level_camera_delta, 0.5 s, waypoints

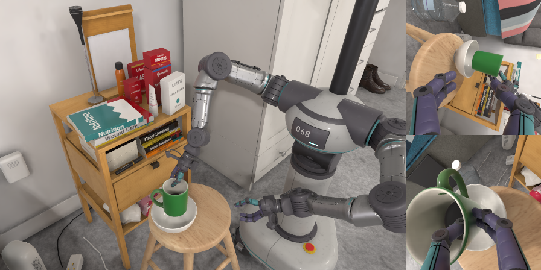R -81 670 664, -46 80 -38, -23 31 92, 0, tips 0 -4 95, 8 3 95, -8 6 97. L 124 670 559, -92 37 13, -37 -93 5, 40, tips 0 26 96, 8 -25 97, -8 -25 97. Camera 1270, 1 58 81, 100 -2 0

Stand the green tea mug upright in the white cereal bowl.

R500516500500501502500t500530468i500476482m500469475 L500500500500500500501t500500500i500500500m500500500
